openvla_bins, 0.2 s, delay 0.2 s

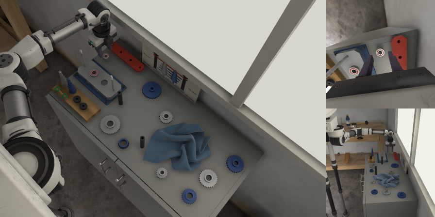R -244 -243 1243, -7 44 90, 66 -65 37, 42. Base. Camera 1081, 7 -44 -90

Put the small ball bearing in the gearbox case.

128 129 130 128 128 128 98 128 128 128
